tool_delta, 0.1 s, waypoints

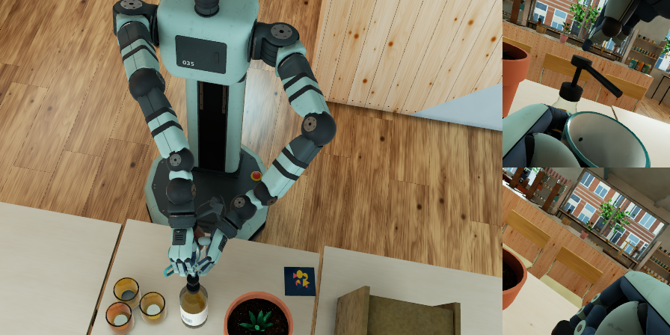R -56 1428 628, 24 88 -41, -21 -36 -91, 0, tips 18 37 68, 15 41 105, 5 37 63, -8 34 56. L -79 1525 713, -92 35 -17, -19 -3 98, 75, tips 12 7 104, 17 -82 106, 3 -79 106, -11 -77 102. Camera 1715, 5 83 55, 100 -6 0

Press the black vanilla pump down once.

R492493515500500500500t500500500i500500500m500500500r500500500 L501500499500500500484t501481503i500505501m500510499r501504500
